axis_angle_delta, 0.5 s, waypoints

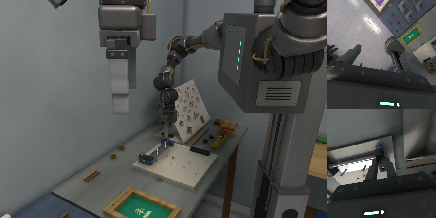R 320 -390 90, 0 -1 -100, -52 -86 0, 23. L 427 477 587, 0 0 -100, 0 -100 0, 110. Base. Camera 381 856 703, -3 -93 -36, -100 2 2

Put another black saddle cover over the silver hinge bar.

right position: 0.0 0.0 -0.7; gripper: 0.0
left position: 0.0 0.0 0.0
base: 0.0 0.0 0.0
